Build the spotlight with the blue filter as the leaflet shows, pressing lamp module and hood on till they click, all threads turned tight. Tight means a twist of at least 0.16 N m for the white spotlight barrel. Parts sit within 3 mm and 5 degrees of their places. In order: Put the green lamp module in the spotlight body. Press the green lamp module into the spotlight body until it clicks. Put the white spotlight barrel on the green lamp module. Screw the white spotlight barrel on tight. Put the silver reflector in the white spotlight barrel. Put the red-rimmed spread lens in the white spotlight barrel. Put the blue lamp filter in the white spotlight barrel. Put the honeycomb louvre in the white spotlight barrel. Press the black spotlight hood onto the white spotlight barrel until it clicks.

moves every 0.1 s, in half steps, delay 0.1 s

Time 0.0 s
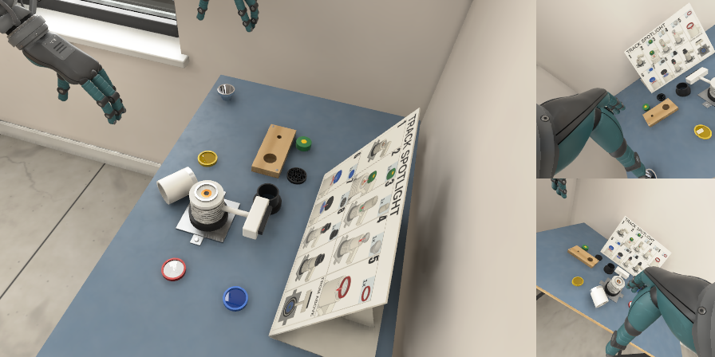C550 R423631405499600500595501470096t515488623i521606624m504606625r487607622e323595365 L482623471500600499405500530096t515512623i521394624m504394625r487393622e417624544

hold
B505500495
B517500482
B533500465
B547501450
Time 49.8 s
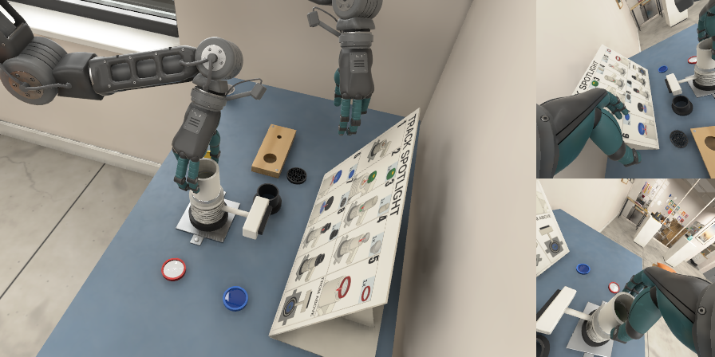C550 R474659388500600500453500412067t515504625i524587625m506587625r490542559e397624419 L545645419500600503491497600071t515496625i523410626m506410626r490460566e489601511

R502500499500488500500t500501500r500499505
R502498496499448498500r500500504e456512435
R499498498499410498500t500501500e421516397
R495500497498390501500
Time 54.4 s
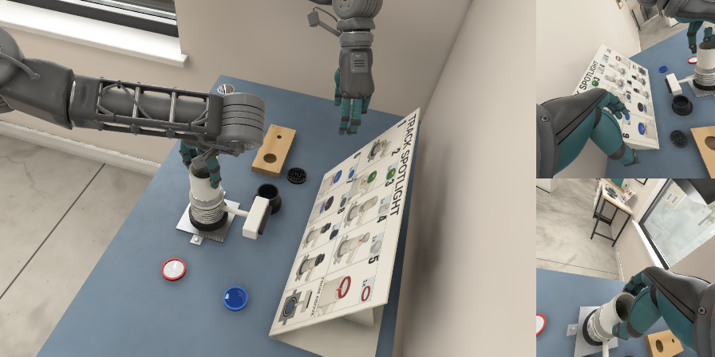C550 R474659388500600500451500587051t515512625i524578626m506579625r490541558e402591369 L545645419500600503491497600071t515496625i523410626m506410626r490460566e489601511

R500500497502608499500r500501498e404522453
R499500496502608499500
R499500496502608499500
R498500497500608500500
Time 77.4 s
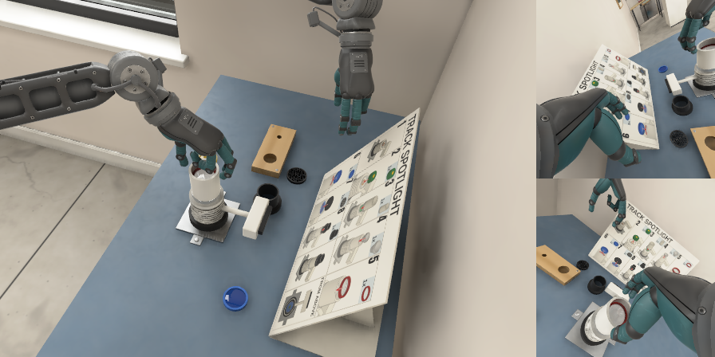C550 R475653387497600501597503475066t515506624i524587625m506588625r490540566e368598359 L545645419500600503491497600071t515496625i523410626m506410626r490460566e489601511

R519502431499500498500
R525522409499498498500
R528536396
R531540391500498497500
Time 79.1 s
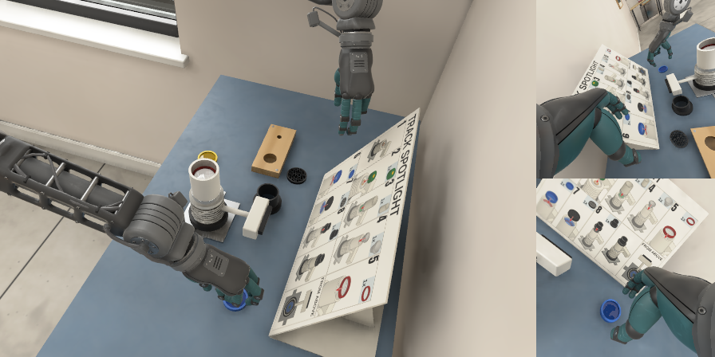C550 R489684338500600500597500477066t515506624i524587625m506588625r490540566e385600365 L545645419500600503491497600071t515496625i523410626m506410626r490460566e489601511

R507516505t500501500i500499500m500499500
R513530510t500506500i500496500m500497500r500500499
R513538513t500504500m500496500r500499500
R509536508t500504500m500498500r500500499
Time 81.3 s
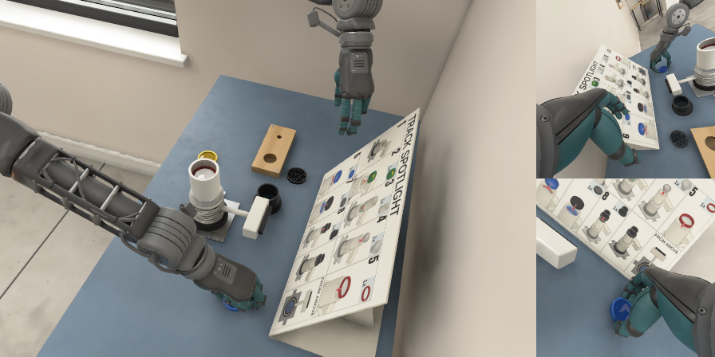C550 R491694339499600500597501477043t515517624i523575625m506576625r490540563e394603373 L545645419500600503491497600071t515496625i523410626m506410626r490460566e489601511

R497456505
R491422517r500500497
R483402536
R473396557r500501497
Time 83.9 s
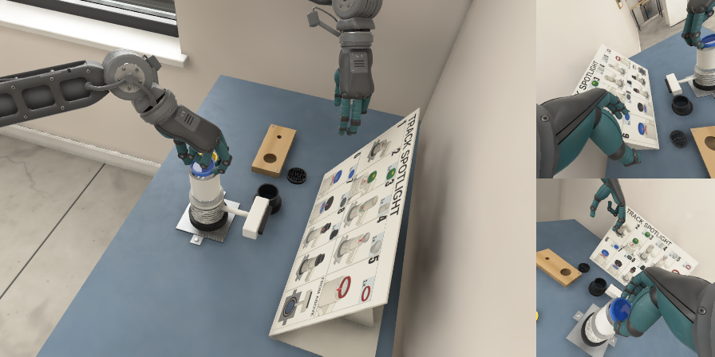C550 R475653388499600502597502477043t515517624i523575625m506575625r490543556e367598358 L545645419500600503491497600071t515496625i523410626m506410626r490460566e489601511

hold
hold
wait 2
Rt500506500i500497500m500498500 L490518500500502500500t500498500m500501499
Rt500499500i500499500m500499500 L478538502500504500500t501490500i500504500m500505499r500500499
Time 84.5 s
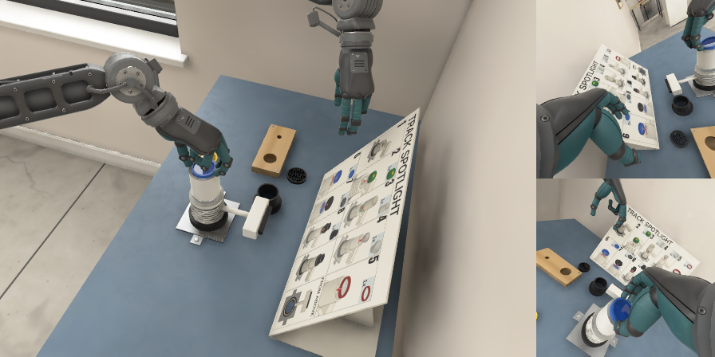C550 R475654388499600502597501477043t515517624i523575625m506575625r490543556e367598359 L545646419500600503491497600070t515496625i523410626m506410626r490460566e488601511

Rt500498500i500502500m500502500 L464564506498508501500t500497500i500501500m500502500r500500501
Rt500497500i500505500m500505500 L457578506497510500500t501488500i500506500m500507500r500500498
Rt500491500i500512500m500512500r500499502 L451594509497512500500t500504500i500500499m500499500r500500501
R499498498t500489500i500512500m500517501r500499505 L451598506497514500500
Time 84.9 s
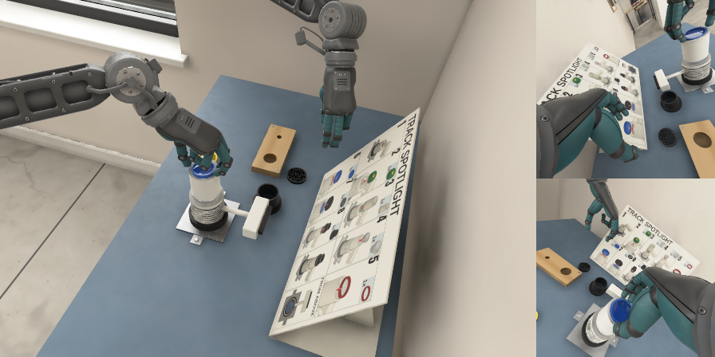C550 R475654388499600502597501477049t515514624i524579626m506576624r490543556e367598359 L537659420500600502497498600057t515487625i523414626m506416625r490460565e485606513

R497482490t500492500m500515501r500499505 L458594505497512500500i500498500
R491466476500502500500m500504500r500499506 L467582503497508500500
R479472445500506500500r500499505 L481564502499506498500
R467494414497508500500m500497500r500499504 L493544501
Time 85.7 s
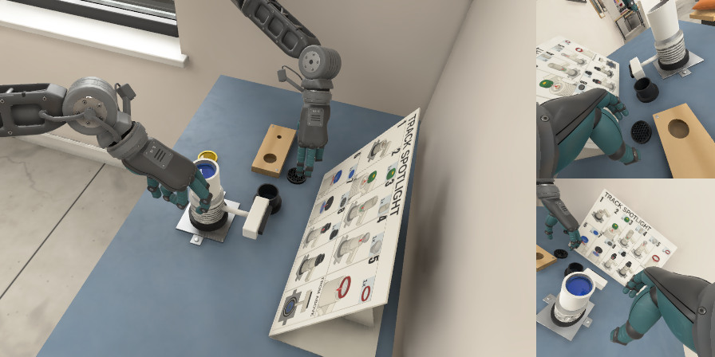C550 R465653363499600500595501470070t515504624i524589625m506589625r490540565e355590353 L529681421500600500506500600066t515494625i523413625m506412625r490460566e478612512

R479544448500506500500
R491540476500504500500
R498526494
hold
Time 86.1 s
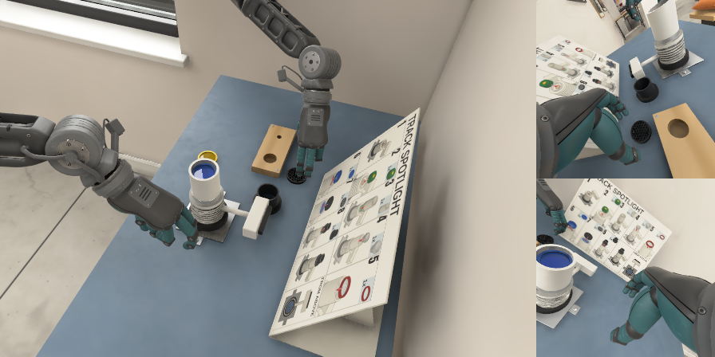C550 R461661353500600500594500467070t515504624i524589625m506589625r490540566e351589353 L529682421500600500506500600066t515494625i523413625m506412625r490460566e478612512

hold
hold
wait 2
L493516495t500498500i500501500m500501500
L487530493t500489500i500505500m500505500r500500498
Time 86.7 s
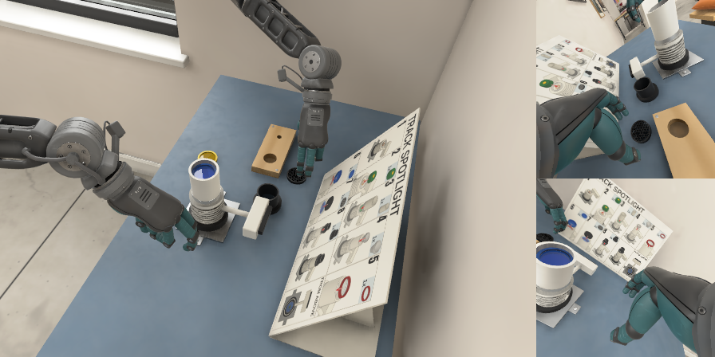C550 R461662354500600500594500466070t515504624i524589625m506589625r490540566e351589354 L529682421500600500506500600066t515494625i523413625m506412625r490460566e477612511

L483540491t500497500i500502500m500502500r500500499
L488538492t500487499i500507500m500507499r500500498
L495534497t500502500i500501500m500501500r500500501
L499528498
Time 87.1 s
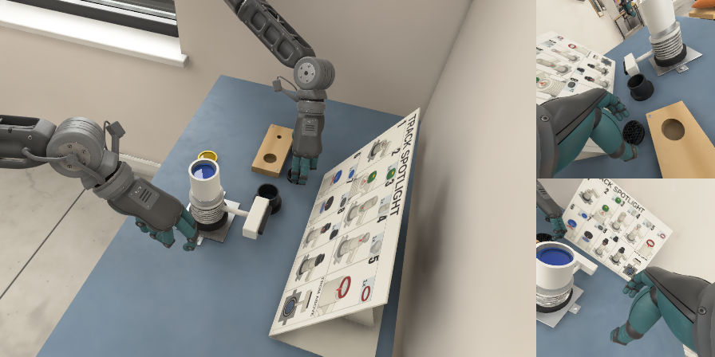C550 R461662354500600500594500466070t515504624i524589625m506589625r490540566e351589354 L526690419500600500506500600051t515484624i523418626m506418625r490460565e476613507

L500518500
hold
Li500498500
Lt499502499
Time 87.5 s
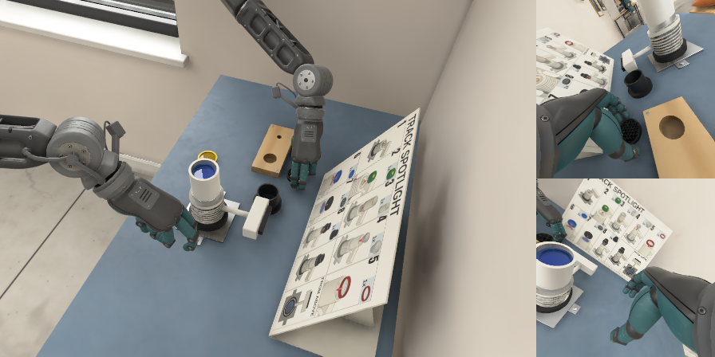C550 R461662354500600500594500466070t515504624i524589625m506589625r490540566e351589354 L526692419500600500506500600056t516489625i524418625m506417625r490460566e475612506

Lt499496499i500505500m500505500
Lt499495500
L497506502503500500500
L498506504t500496500i500505500m500505500
Lt500496500i500505500
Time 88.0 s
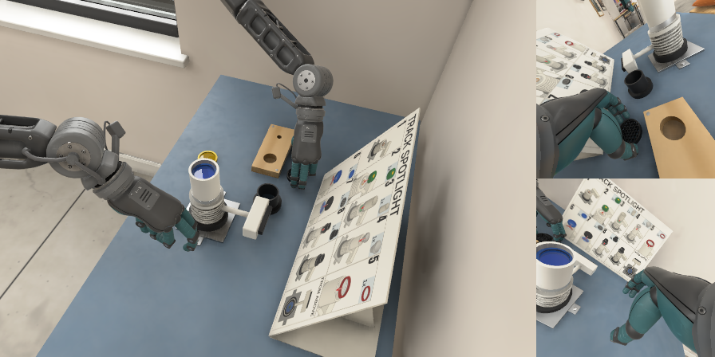C550 R461662353500600500594500466070t515504624i524589625m506589625r490540566e351589354 L526692419500600500506500600048t515485624i524420625m506422625r490460566e475612506

Lt500496500
Lt500498500i500501500m500501500
Lt500494499i499502499m500503499r500500498
Lt500490498i499505499m500505498r500500497
Lm500505499r500500497
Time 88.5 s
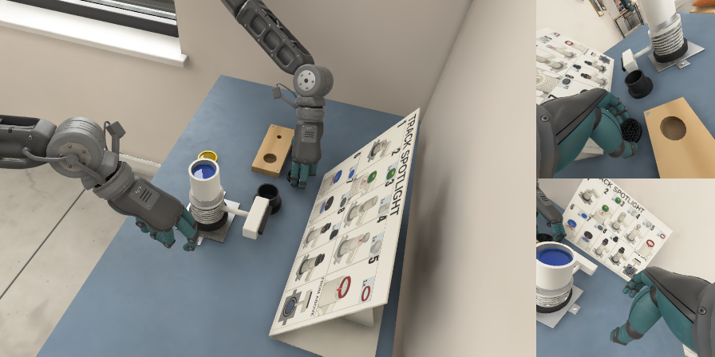C550 R461662353500600500594500466070t515504624i524589625m506589625r490540566e351589354 L526692419500600500506500600044t515482624i524422625m506424625r490460565e475612505

L498502504t501489499i500506500m500506499r500500497
L498484504m500507499r500500497
L497460502t500490499r500500497
L491426495r500500497
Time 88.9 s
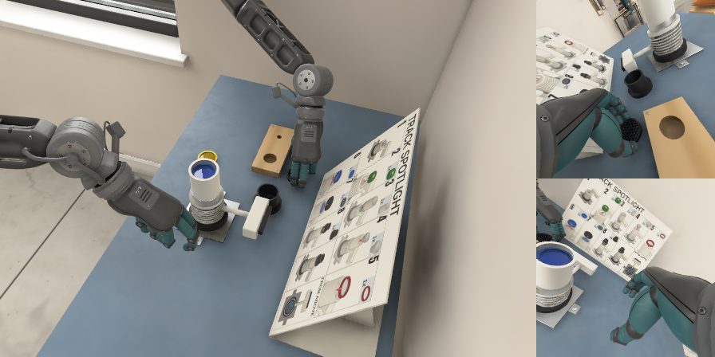C550 R461662354500600500594500466070t515504624i524589625m506589625r490540566e351589354 L526690419500600500506500600042t515481624i524423625m506425625r490460561e476613508

L483406488
L467398478t500489498r500499497
L451400467
L432408457
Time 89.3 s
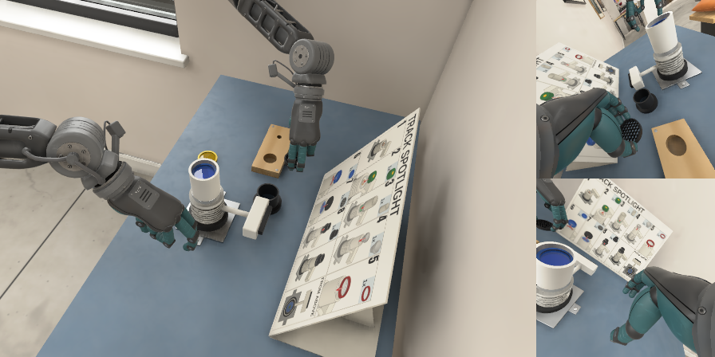C550 R461662354500600500594500466070t515504624i524589625m506589625r490540566e351589354 L521671416501600501506499600042t515482624i524424625m506425625r490459557e476614515

L424416453r500499499
L418424448e496502485
L415430445498500501500e510490484
L411438443e509486475
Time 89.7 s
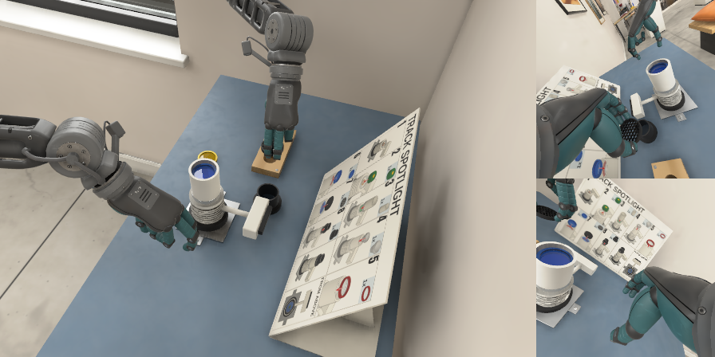C550 R461662354500600500594500466070t515504624i524589625m506589625r490540566e351590354 L505654406500600500505500600042t515482624i524424625m506425625r490458556e476614512

L411444443
L410462444
L419476449
L437490463
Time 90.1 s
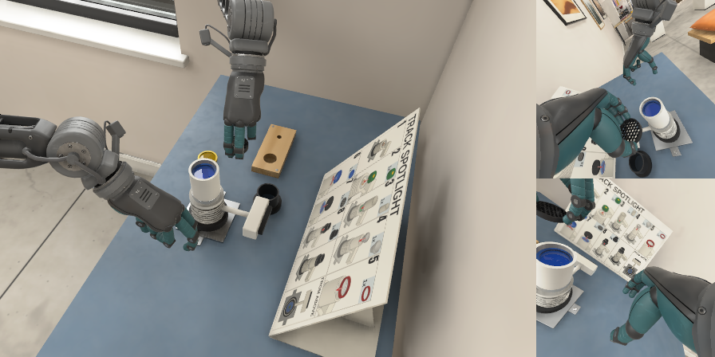C550 R461662353500600500594500466070t515504624i524589625m506589625r490540566e351589354 L487644395500600500505500600042t515482624i524424625m506425625r490458556e474613505

L459494474
L479500486
hold
hold
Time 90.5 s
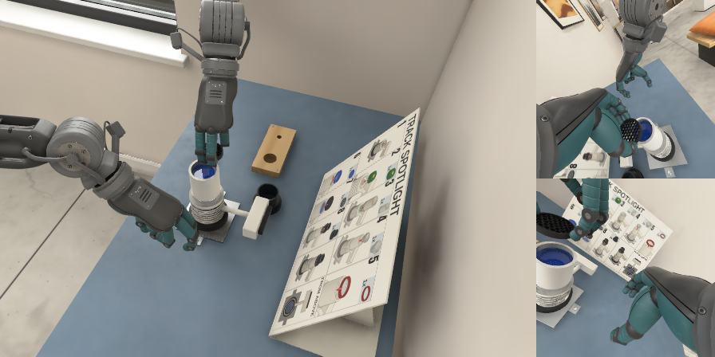C550 R461662354500600500594500466070t515504624i524589625m506589625r490540566e351589354 L479643390500600500505500600042t515482624i524424625m506425625r490458556e472613501

hold
hold
L491514495501500502500
L484528490504500502500
L483534488
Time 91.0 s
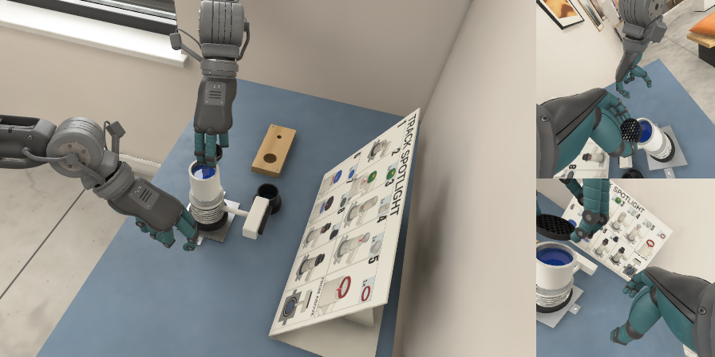C550 R461662354500600500594500466070t515504624i524589625m506589625r490540566e351590354 L478645389499600501505499600042t515482624i524424625m506425625r490458556e471614500

L488530492
L496526498
L498522501
L500512500
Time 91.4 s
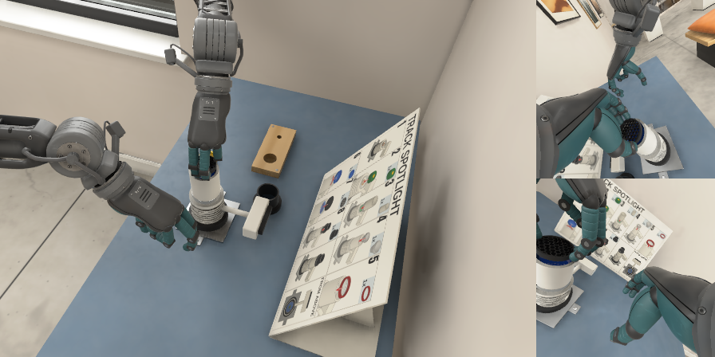C550 R461662354500600500594500466070t515504624i524589625m506589625r490540566e351589354 L476650388499600502505498600042t515482624i524424625m506425625r490458556e469615500

hold
L500502500
hold
L500502500501500502500
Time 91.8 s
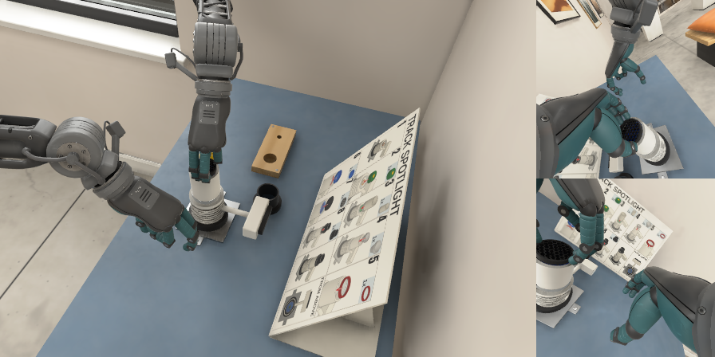C550 R461662354500600500594500466070t515504624i524589625m506589625r490540566e351589354 L476651388499600502505498600042t515482624i524424625m506425625r490458556e469615500

hold
hold
Lt501491499i499503500m500504500r500499500
Lt500497500i500501500m500501500
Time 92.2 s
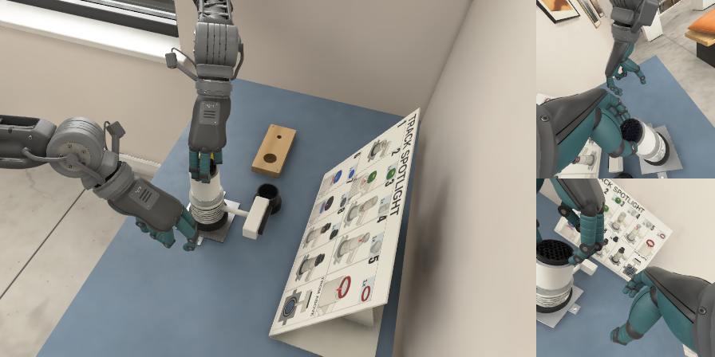C550 R461662354500600500594500466070t515504624i524589625m506589625r490540566e351589354 L476651388498600502505498600042t515482624i524424625m506426625r490458556e469615500

Lt500501500i500499500m500499500r500501500
Lt500503500i500497500m500497500r500501500
Lt500505500i500495500m500494500
Lt500514500i500487500m500484501r500501504
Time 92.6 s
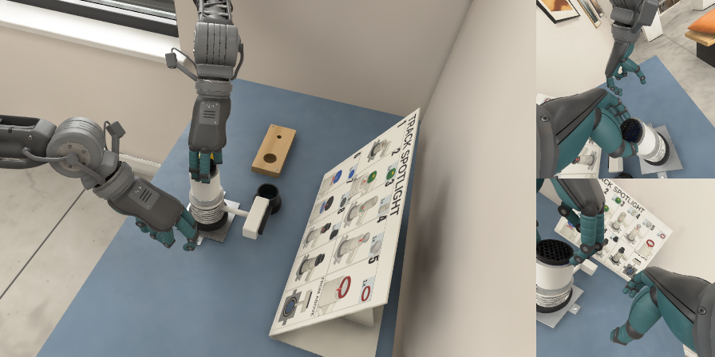C550 R461662354500600500594500466070t515504624i524589625m506589625r490540566e351590354 L476651388498600502505498600046t515484625i524422626m506424624r490458556e469615500

Lt500511500i500490500m500482501r500501505
Lr500500507
Lm500498500r500501506
Lm500503500
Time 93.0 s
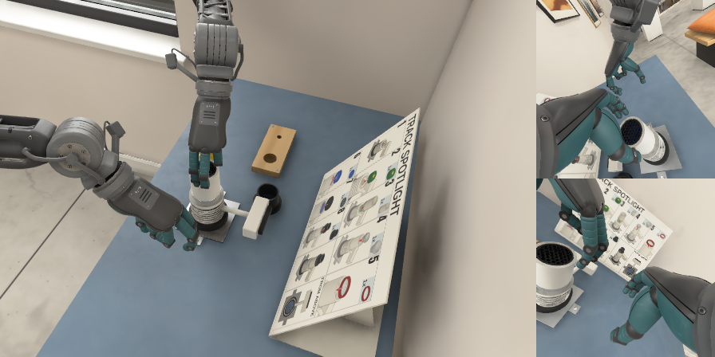C550 R461662354500600500594500466070t515504624i524589625m506589625r490540566e351590354 L476652388498600502505498600072t515496625i524411626m506407625r490459562e469615500

hold
Lr500500501
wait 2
L501496502
L511488504500494500500
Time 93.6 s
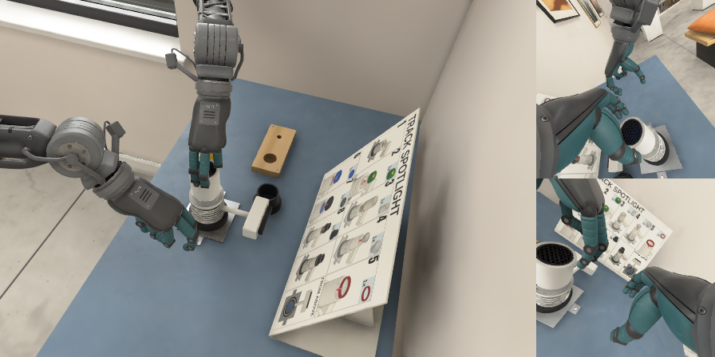C550 R461662354500600500594500466070t515504624i524589625m506589625r490540566e351589354 L476652388498600502506498600071t515496625i524411626m506410625r490460566e469615500

L526482510499486498500
L547490521499472498500
L568506531499462498500
L585524537500456500500
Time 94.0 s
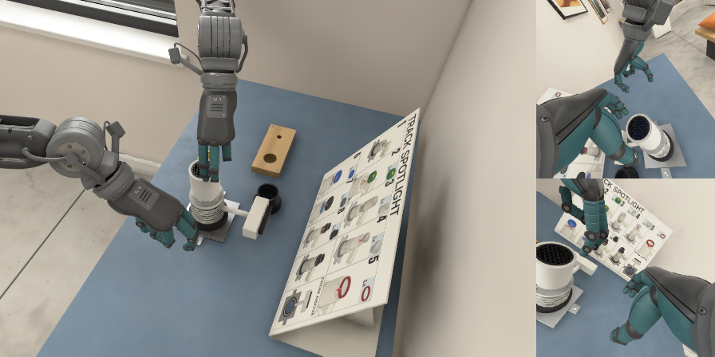C550 R461662353500600500594500466070t515504624i524589625m506589625r490540566e351589354 L483649391499600501491499600071t515496625i524411626m506410625r490460566e470616504

L595532540500452497500
L589544539500450497500
L579554535499452498500
L557566527499458498500
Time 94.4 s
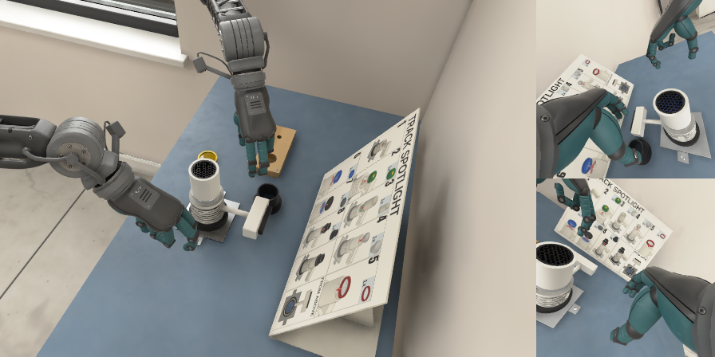C550 R461662354500600500594500466070t515504624i524589625m506589625r490540566e351589354 L502657399499600501458499591071t515496625i524411626m506410625r490460566e469618508

L536572517500464497500
L515564506500474497500
L504546502499482498500
L500524500499490498500
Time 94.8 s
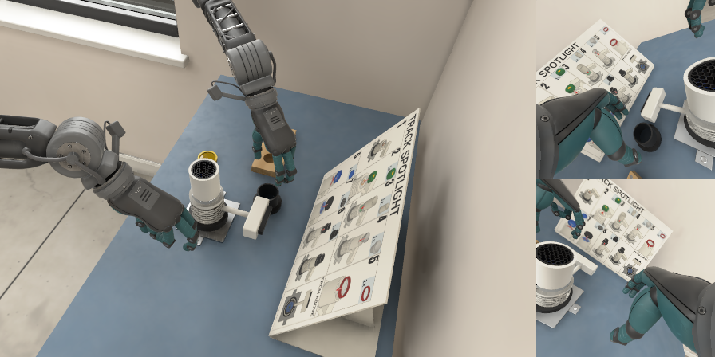C550 R461662354500600500594500466070t515504624i524589625m506589625r490540566e351589354 L508670402499600500439499579071t515496625i524411626m506410625r490460566e465620507

hold
hold
hold
L500500500
hold
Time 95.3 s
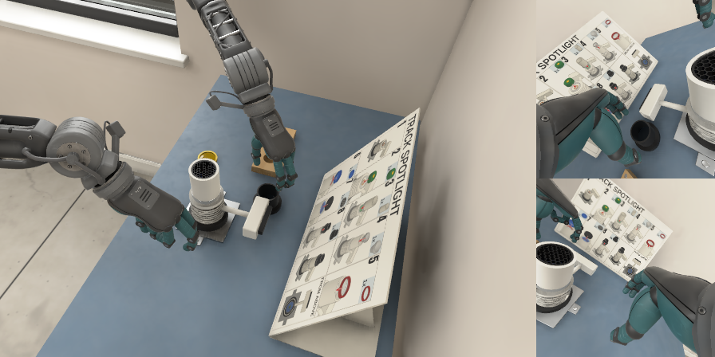C550 R461662354500600500594500466070t515504624i524589625m506589625r490540566e351589354 L508672402500600500436500577071t515496625i524411626m506410625r490460566e464621507

hold
L498516491t500499500m500501500
L498534484t500494500i500503500m500503500r500500499
L495542484t500499500i499500500m500501500r500500501
L496540488t500495500i500503500m500503500r500500499
